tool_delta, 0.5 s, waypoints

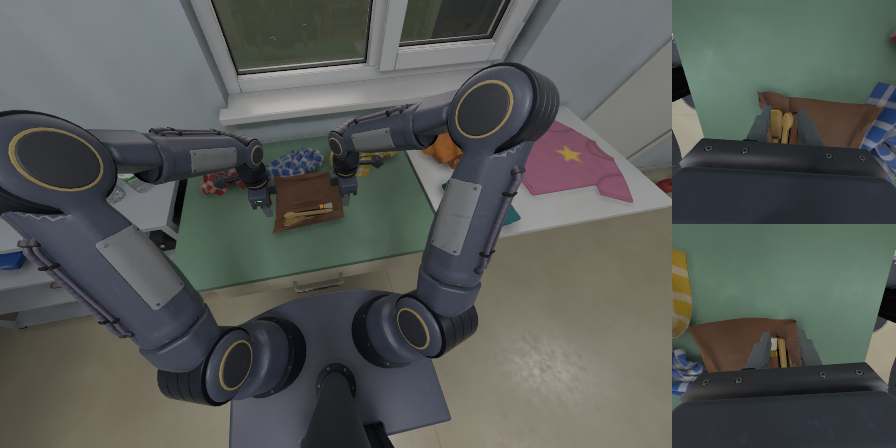R 27 582 432, 1 100 -1, 17 -1 -98, 36. L -210 581 390, 0 100 -2, -17 2 98, 36. Base. Head -10 60. Camera 1432, 0 87 49, 100 0 0

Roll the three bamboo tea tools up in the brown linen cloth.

R502548499502499500500 L503452499498500500500 B500500500
